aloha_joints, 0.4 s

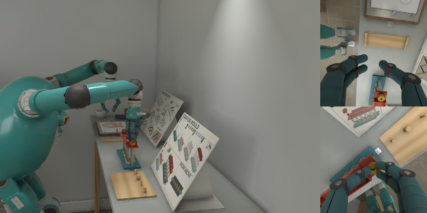R joints 108 84 -74 103 -77 92 -13, 495 -309 970, 0 0 -100, -55 -83 0, 9, tips 0 -14 146, 12 12 147, -12 12 147. L joints 124 63 -75 115 -68 92 87, 414 107 1015, 0 0 -100, 99 13 0, 22, tips 0 19 146, 12 -20 147, -12 -20 147. Torso joints 412. Camera 304 -1698 1392, 21 96 -19, 98 -21 4
[2.169, 1.107, -1.317, 2.011, -1.195, 1.598, 1.522, 0.17, 0.000, 0.019, 0.146, 0.012, -0.020, 0.147, -0.012, -0.020, 0.147, 1.887, 1.475, -1.293, 1.796, -1.342, 1.598, -0.227, 0.07, 0.000, -0.014, 0.146, 0.012, 0.012, 0.147, -0.012, 0.012, 0.147, 0.412]

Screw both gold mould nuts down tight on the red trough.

[2.219, 0.831, -1.404, 1.739, -1.224, 1.545, 2.083, 0.04, 0.000, 0.011, 0.146, 0.012, -0.010, 0.147, -0.012, -0.010, 0.147, 1.847, 1.471, -1.248, 1.787, -1.354, 1.614, -0.861, 0.00, 0.000, -0.003, 0.141, 0.012, 0.003, 0.144, -0.012, 0.003, 0.144, 0.415]
